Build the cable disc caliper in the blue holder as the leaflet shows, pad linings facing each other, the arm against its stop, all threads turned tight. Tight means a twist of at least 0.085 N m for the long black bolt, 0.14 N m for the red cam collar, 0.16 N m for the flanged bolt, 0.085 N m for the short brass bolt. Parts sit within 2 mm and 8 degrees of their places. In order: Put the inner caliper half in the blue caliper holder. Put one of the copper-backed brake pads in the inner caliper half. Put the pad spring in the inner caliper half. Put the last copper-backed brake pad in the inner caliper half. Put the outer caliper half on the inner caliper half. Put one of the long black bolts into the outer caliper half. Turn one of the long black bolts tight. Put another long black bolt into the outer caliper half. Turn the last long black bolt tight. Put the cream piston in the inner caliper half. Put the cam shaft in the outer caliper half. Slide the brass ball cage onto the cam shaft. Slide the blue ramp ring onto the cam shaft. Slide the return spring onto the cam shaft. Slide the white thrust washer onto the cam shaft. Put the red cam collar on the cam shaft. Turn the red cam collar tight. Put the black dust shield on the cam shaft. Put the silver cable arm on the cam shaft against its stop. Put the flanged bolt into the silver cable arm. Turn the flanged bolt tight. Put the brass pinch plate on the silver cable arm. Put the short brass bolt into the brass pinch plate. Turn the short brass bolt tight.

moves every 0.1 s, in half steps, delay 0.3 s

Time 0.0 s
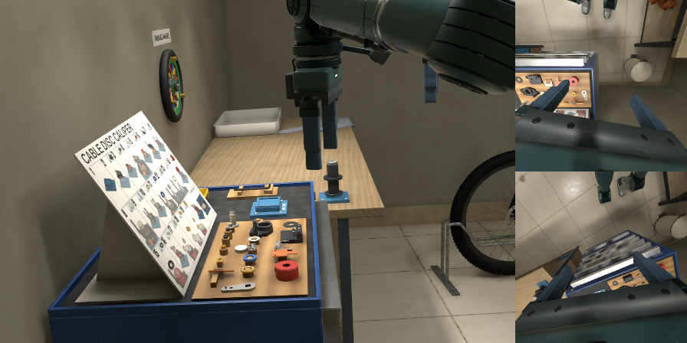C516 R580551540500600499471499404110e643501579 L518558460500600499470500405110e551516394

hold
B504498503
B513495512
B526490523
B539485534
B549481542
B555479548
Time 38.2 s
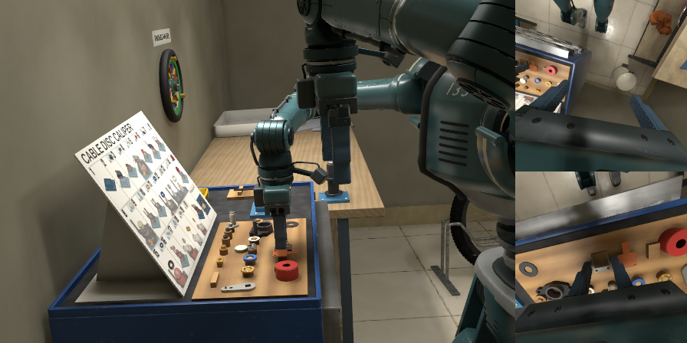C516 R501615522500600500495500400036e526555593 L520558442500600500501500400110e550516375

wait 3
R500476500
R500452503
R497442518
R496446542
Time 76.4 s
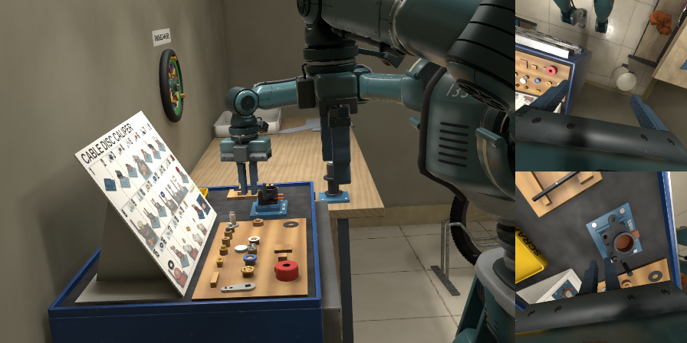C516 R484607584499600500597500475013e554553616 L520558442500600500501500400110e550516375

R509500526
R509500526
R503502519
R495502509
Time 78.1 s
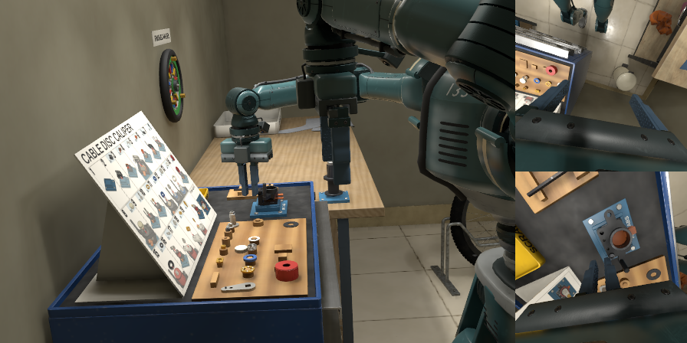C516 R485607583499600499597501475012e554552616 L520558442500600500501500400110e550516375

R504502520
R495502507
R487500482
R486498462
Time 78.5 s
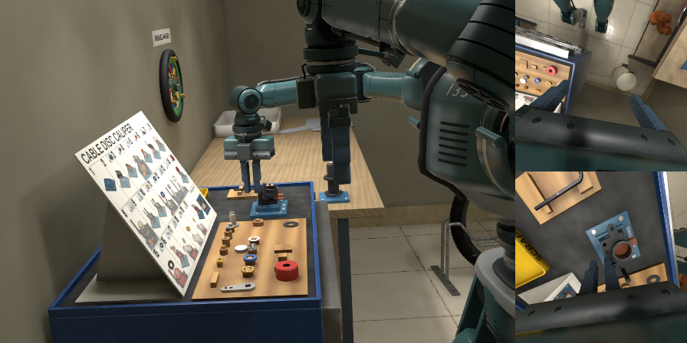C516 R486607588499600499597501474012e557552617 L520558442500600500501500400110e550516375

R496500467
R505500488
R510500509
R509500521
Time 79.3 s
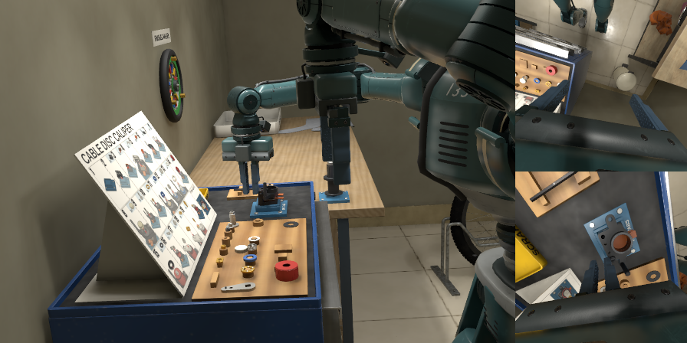C516 R485607585499600499597501475012e555552617 L520558442501600500501500400110e550516375

R489500481
R486500462
R496500470
R505500488
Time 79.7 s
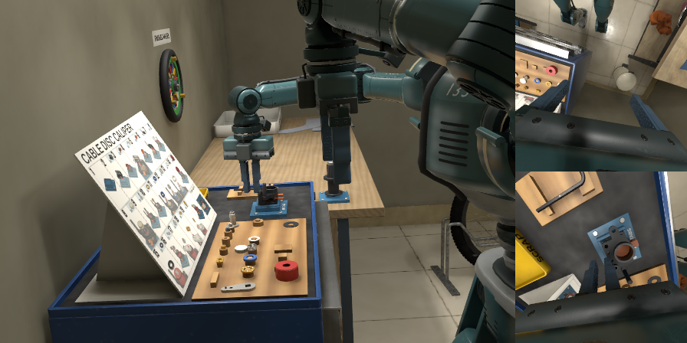C516 R485607588499600499597500474013e556552617 L520558442500600500501500400110e550516375

R510500509
R509500521
R510500528
R510502528
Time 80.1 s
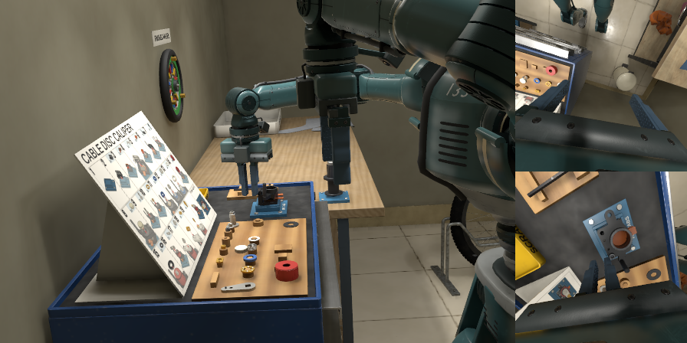C516 R485607583499600500597501475012e554553616 L520558442500600500501500400110e550516375

R502502522
R494502508
R487500482e482492494
R486500462
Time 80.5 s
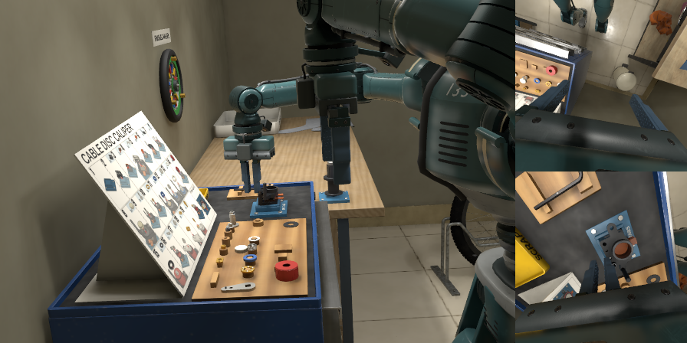C516 R486607588499600499597501474012e557553617 L520558442500600500501500400110e550516375

R497498469
R508500488
R510500509
R508500522
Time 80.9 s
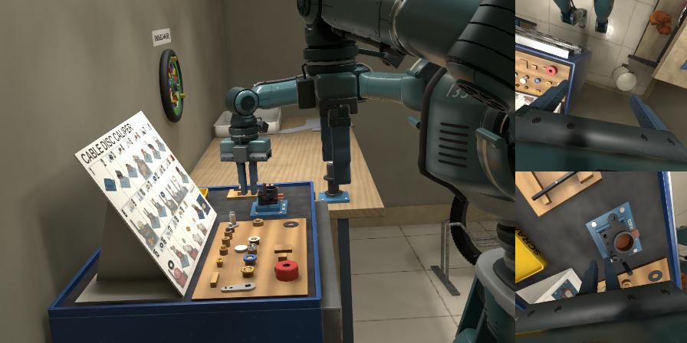C516 R484607583499600500597500475013e554552616 L520558442500600500501500400110e550516375

R509502529
R510502528
R504502520
R495502507
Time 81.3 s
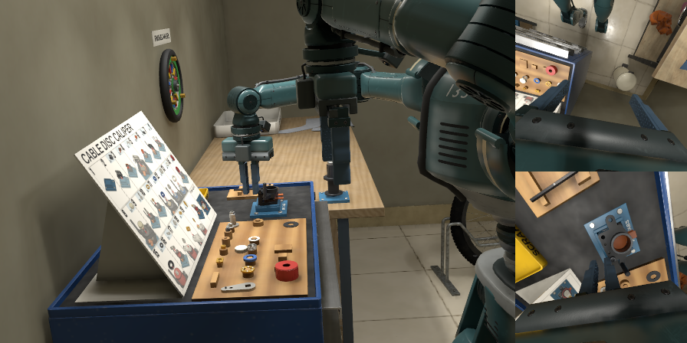C516 R485607585499600499597501474012e555552617 L520558442500600500501500400110e550516375

R487500482
R488500463
R496500470
R505500488
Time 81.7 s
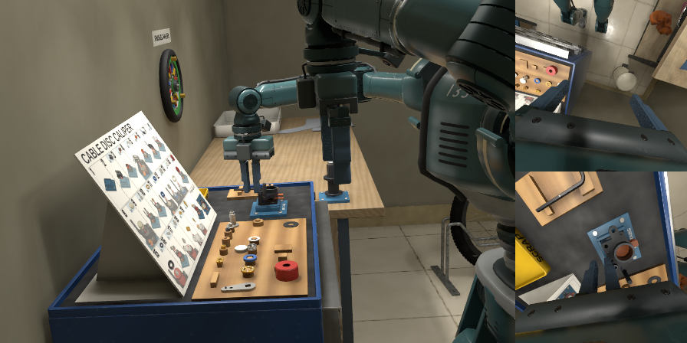C516 R485607588499600499597500474013e557552617 L521558442500600500501500400110e550516375

R509500508
R509500521
R511502529
R509502529
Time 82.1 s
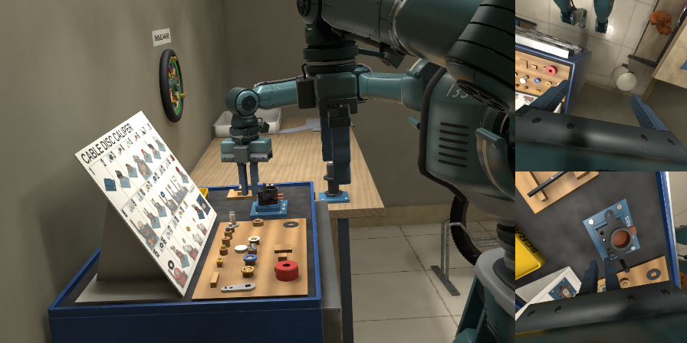C516 R485607583499600499597501475013e554552616 L520558442500600500501500400110e550516375

R502502522
R495502507
R487500482
R488498463
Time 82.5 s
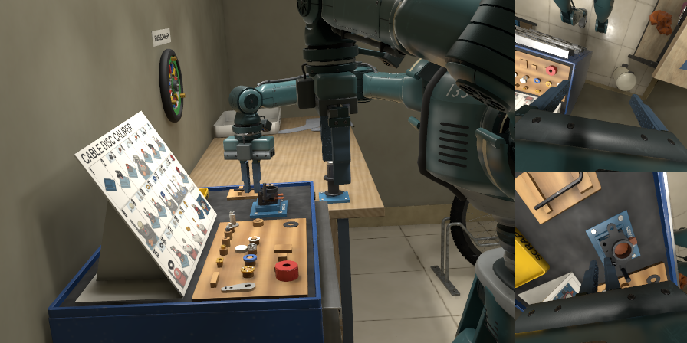C516 R486607588499600499597501474013e557552617 L520558442500600500501500400110e550516375

R497500469
R505500488
R509500508
R509500521
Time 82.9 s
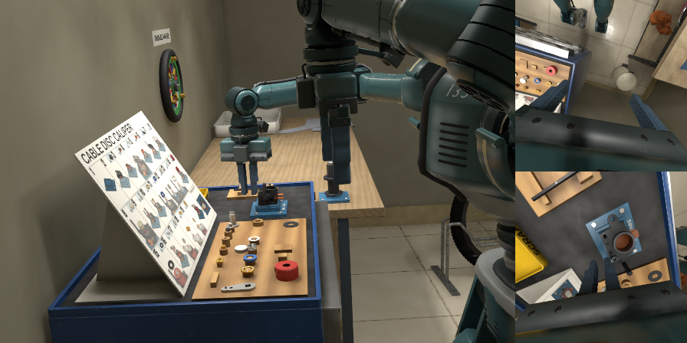C516 R484607584500600500597500474013e554552616 L520558442500600500501500400110e550516375

R510500528
R509502529
R502502522
R495500509
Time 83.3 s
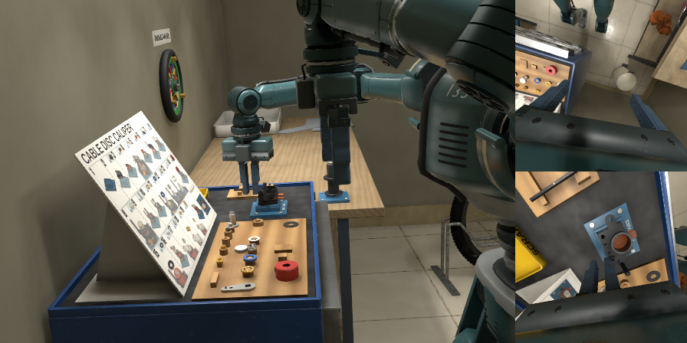C516 R486607585499600499597501475012e555552617 L520558442501600500501500400110e550516375

R491494492
R489490481
R492488481
R495490488
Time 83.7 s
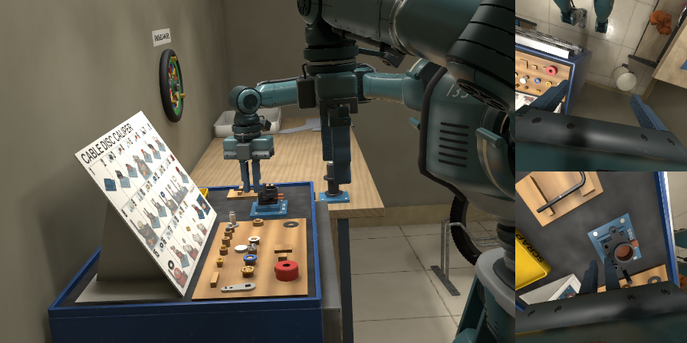C516 R485607588499600499597500474013e557553617 L520558442500600500501500400110e550516375

R499494496
hold
hold
hold
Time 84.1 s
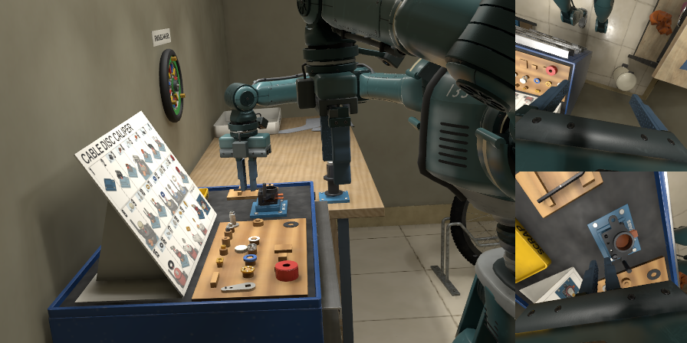C516 R484604585499600500597500474013e554552616 L520558442500600500501500400110e550516375

hold
R500506497
R501510494
R501512494
R502510499
R504506499
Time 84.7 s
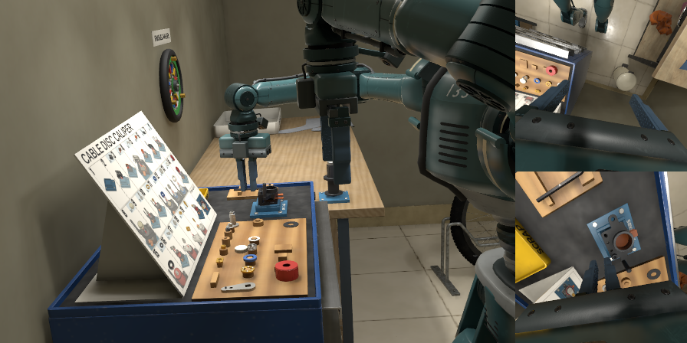C516 R484605585499600499597500474013e554552616 L520558442500600500501500400110e550516375

R510502499
R509502505
R507500512
R507502518
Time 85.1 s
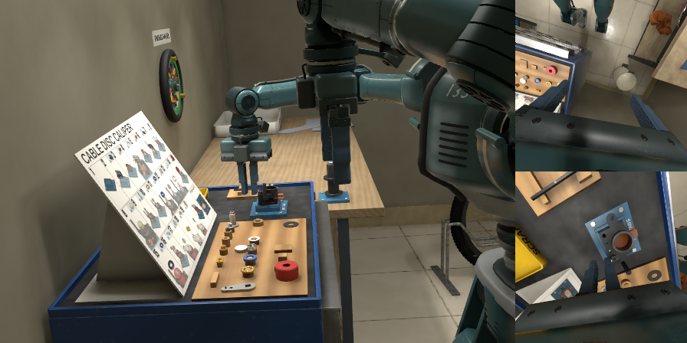C516 R485607584499600500597500474013e554553616 L520558442500600500501500400110e550516375

R507502518
R500502513
R494502505e493494498
R488500486e488492495
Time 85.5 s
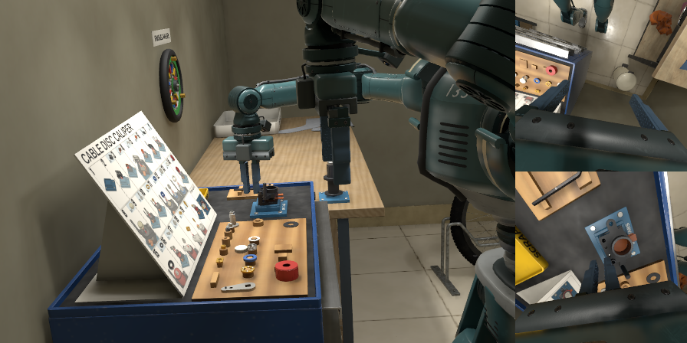C516 R486607586499600499597501474012e556553617 L520558442500600500501500400110e550516375

R490498469
R500500474
R508500491
R510500509
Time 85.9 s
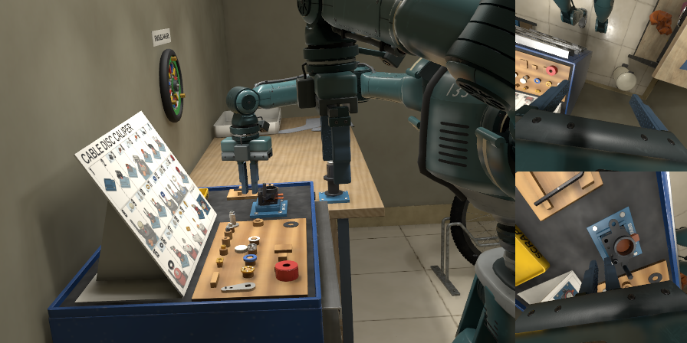C516 R484607585499600499597500474013e555552617 L520558442500600500501500400110e550516375

R508500522
R509502529
R510502528
R503502519
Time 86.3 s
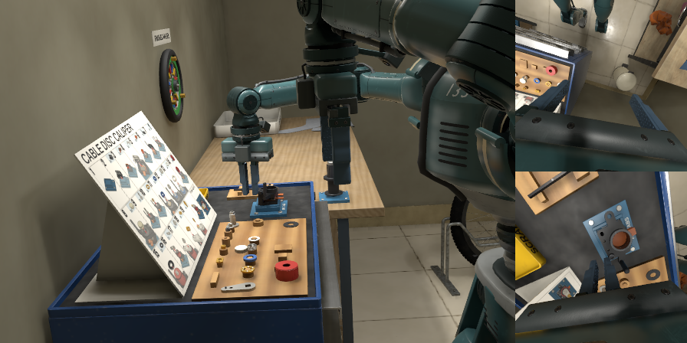C516 R485606584499600499597501475012e554552616 L520558442501600500501500400110e550516375

R495502507
R489500483
R488500463
R497500469
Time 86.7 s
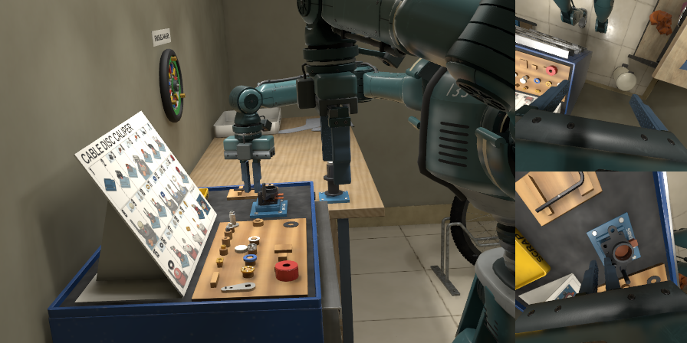C516 R486607588499600499597501474013e557552618 L520558442500600500501500400110e550516375

R505500488
R509500508
R509500521
R510500531
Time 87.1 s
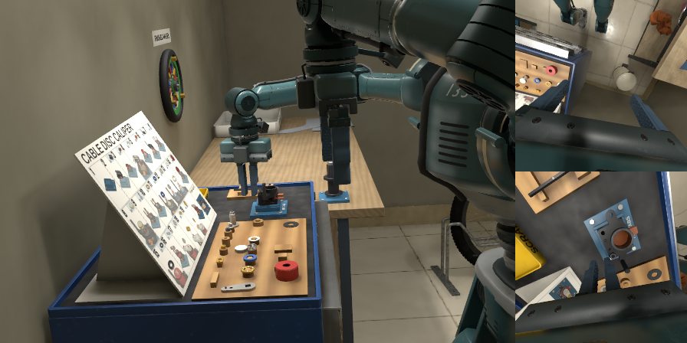C516 R485607583500600500597500474013e554552616 L520558442501600500501500400110e550516375

R510502531
R503502519
R495502507
R489500483
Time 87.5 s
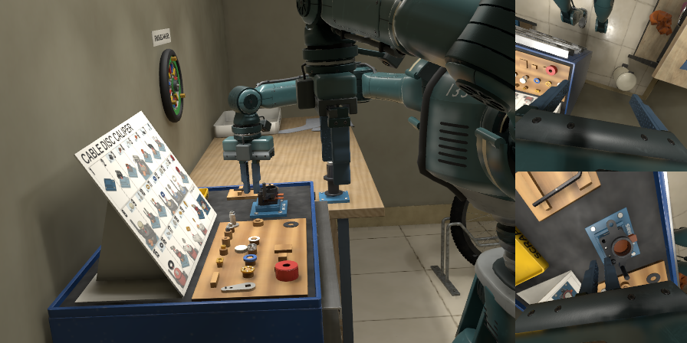C516 R486607587499600499597501474012e556552617 L520558442500600500501500400110e550516375

R488500463
R496500467
R505500488
R509500508
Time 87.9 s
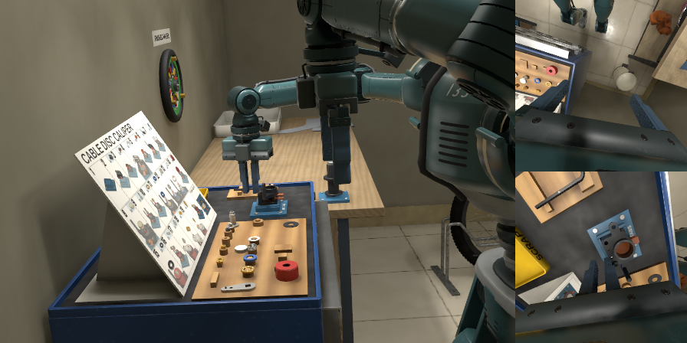C516 R485607586499600499597500474013e556552617 L520558442500600500501500400110e550516375

R509500521
R511502529
R510502531
R502502522
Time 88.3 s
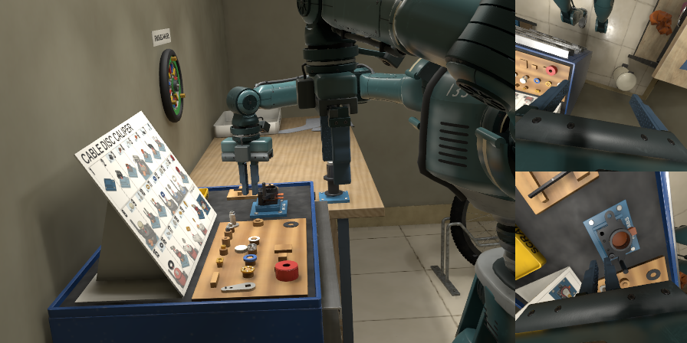C516 R485606584499600499597501475012e554553616 L520558442500600500501500400110e550516375

R495502509
R491496492
R489490481
R492486481
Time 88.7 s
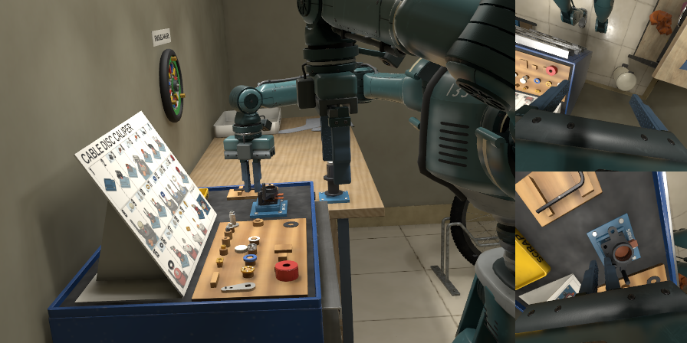C516 R486607589499600499597500474013e557553618 L520558442500600500501500400110e550516375

R495488488
hold
R500498497
hold
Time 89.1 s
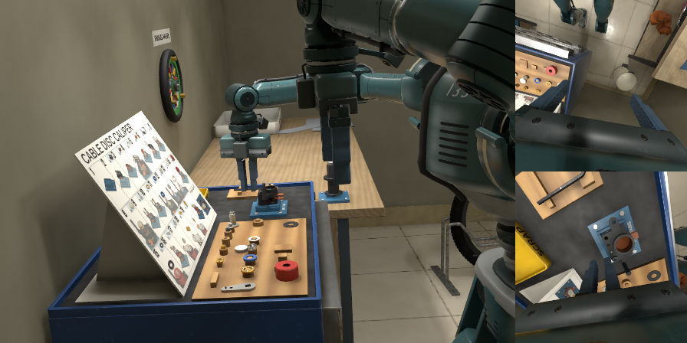C516 R484605586499600500597500474013e554552616 L520558442500600500501500400110e550516375

hold
hold
R499506498
R499510496
R501512494e498494501
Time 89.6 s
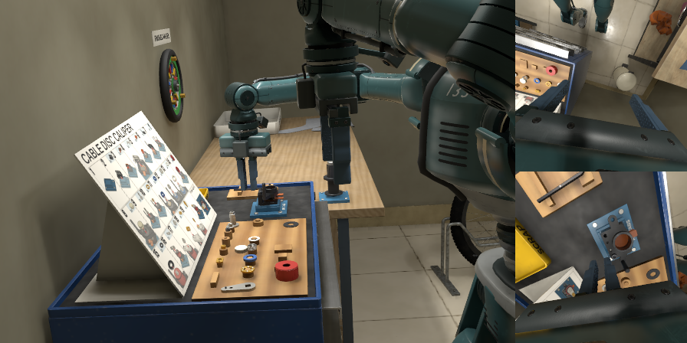C516 R484604585499600500597500475013e554552616 L520558442500600500501500400110e550516375

R502512496
R504506499
R510502499
R509500505
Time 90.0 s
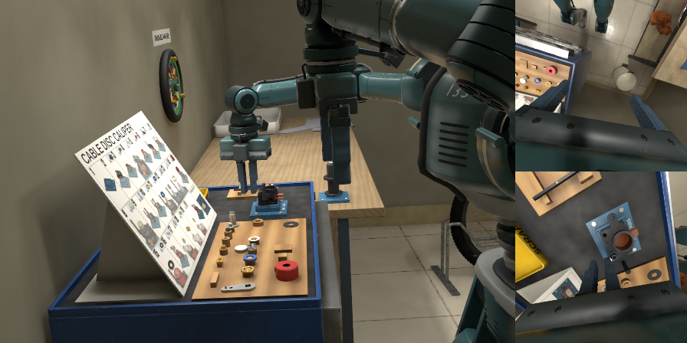C516 R484606584499600500597500474013e554552616 L520558442500600500501500400110e550516375

R507500512
R507502518
R505502519
R502502514
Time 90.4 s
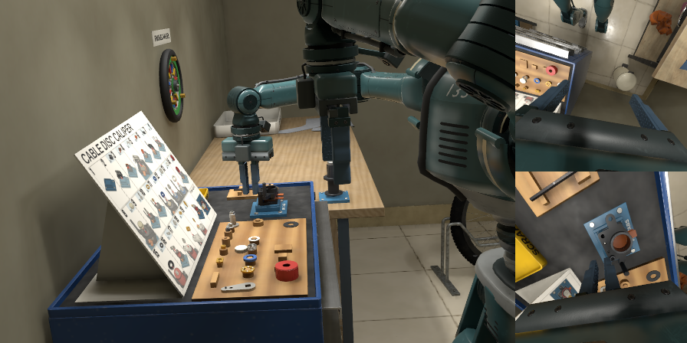C516 R485606584499600499597501475012e555552617 L520558442500600500501500400110e550516375

R494502505
R490500485
R490500469
R498500476
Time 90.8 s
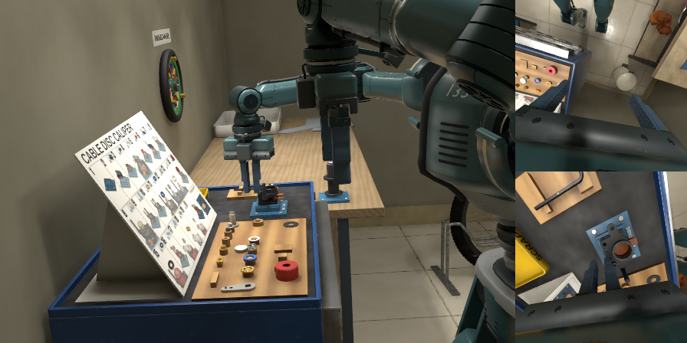C516 R486607588499600499597501474013e556552617 L520558442500600500501500400110e550516375

R505500491
R509500508
R509500521
R511502529
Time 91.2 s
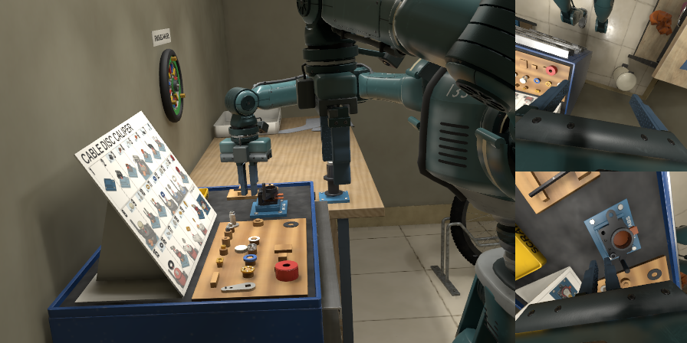C516 R485607583500600500597500475013e553552616 L520558442500600500501500400110e550516375

R511502529
R504502520
R495502507
R487500482
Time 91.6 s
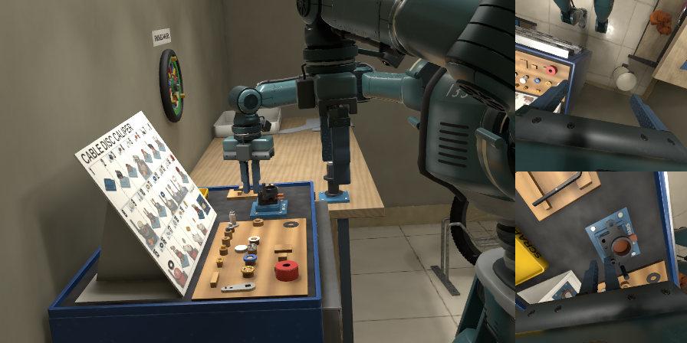C516 R486606587499600499597501474012e556552617 L520558442500600500501500400110e550516375

R488500463
R496500470
R505500488
R509500508
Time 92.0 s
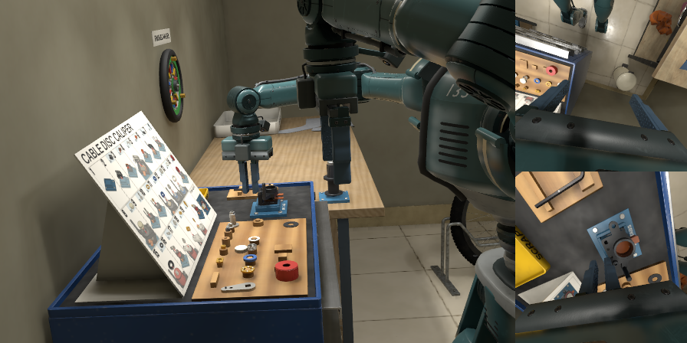C516 R485607586499600499597500474013e555552617 L520558442500600500501500400110e550516375

R509500521
R511502529
R510502531
R502502522
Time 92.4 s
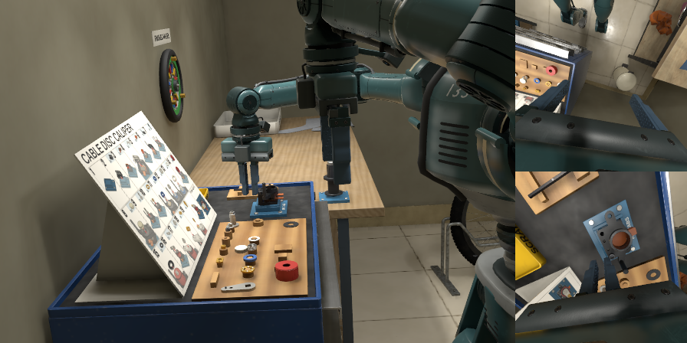C516 R485606584499600499597501475012e554552616 L520558442500600500501500400110e550516375

R495502507
R487500482
R488500463
R497500469
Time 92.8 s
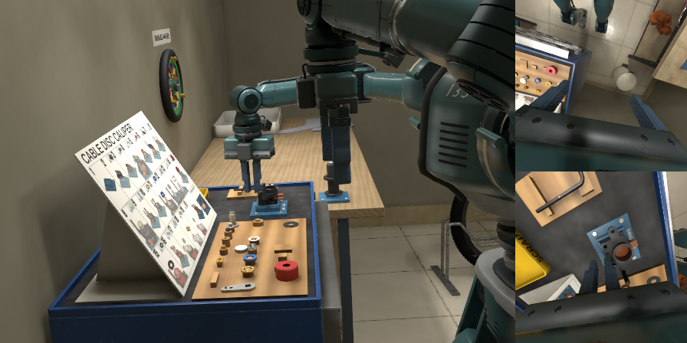C516 R486607589499600499597501474013e557552618 L521558442500600500501500400110e550516375

R505500488
R509500508
R509500521
R510502528
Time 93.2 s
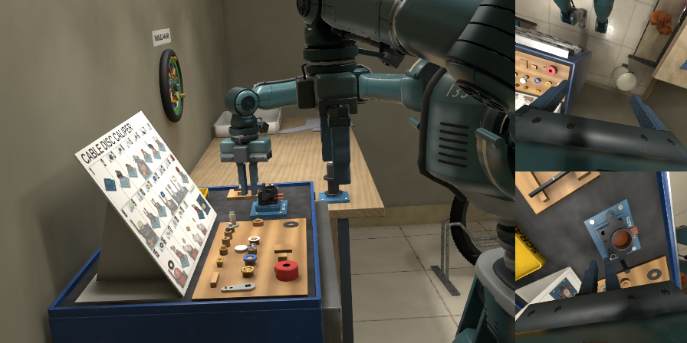C516 R485607583500600500597500475013e554553616 L520558442500600500501500400110e550516375

R511504532
R504502520
R495500509
R489496493
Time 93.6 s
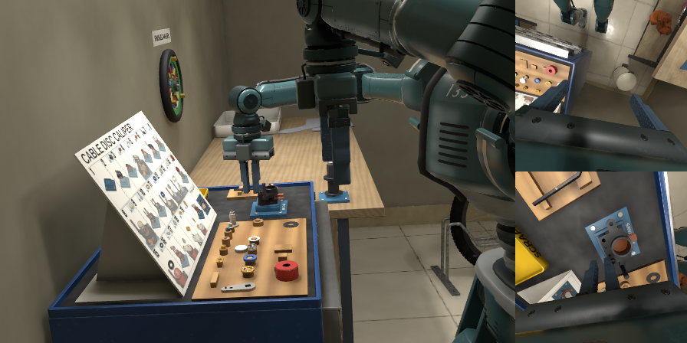C516 R486606587499600499597501474012e556553617 L520558442500600500501500400110e550516375

R489490481e485492494
R492488481e488490495
R495488488
hold
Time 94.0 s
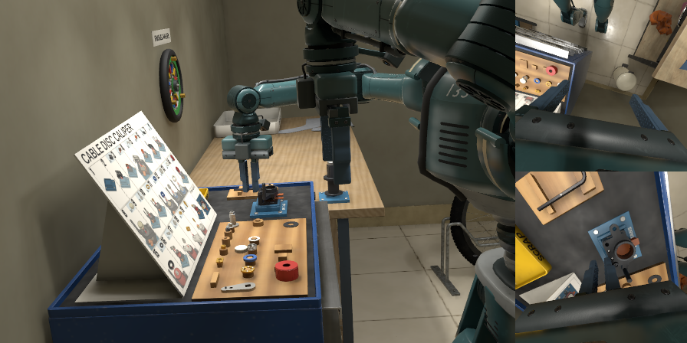C516 R485606587499600499597500474013e556553617 L520558442500600500501500400110e550516375

R500498497
hold
hold
hold
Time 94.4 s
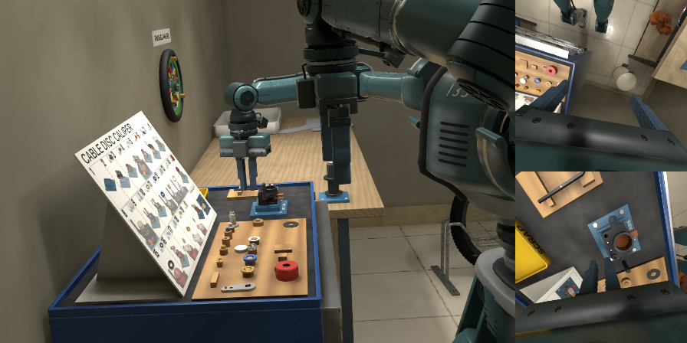C516 R484604585499600500597500474013e554551616 L520558442500600500501500400110e550516375

R513500500500530500500
R524500498500560500500
R529502494500572500500
R524502491500568500500
R512506493500542500500
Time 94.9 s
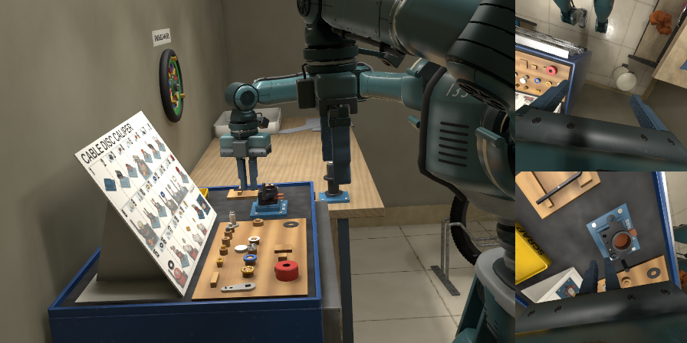C516 R485604585499600500594500467013e555551616 L520558442501600500501500400110e550516375

R503510497500516500500
R500510500
R500508500
R500506500
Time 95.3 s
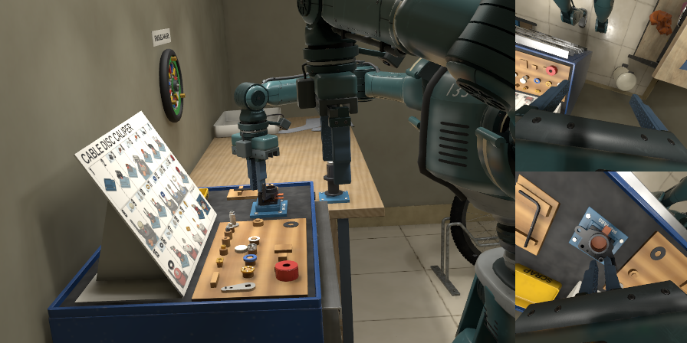C516 R490605583499600500571500429013e558552618 L520558442500600500501500400110e550516375

hold
hold
hold
hold
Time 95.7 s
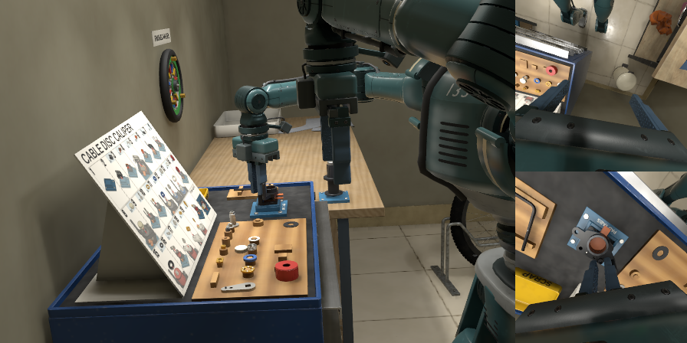C516 R490607583499600500570500428013e558552618 L520558442500600500501500400110e550516375

R500500500500500500487
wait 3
R500500500500512500500
R498500501500536500500
R498500501500554500500
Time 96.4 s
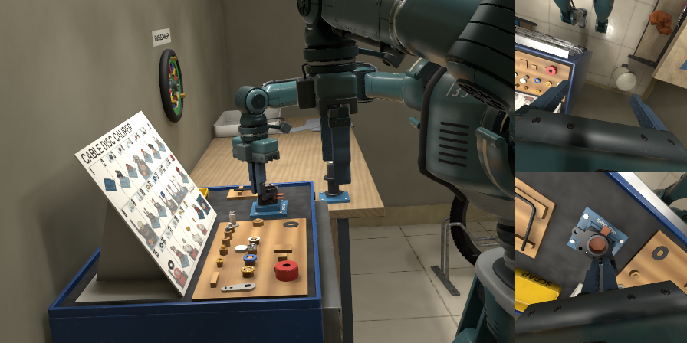C516 R490606583499600500570500428008e558552618 L520558442500600500501500400110e550516375

R500500503500560500500
R500500500500484500500
hold
hold
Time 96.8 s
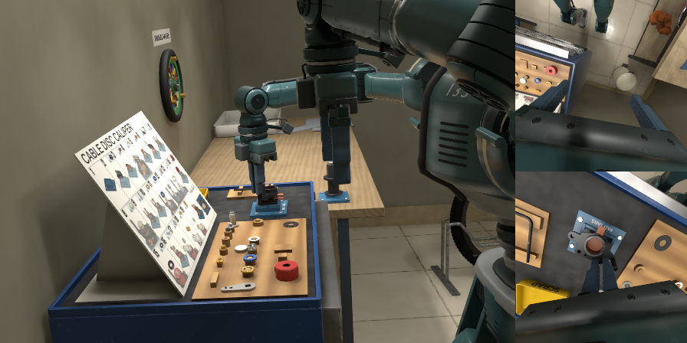C516 R490606584499600500552500414008e558553618 L520558442500600500501500400110e550516375

hold
hold
R498500501500514500500
R500500503500526500500
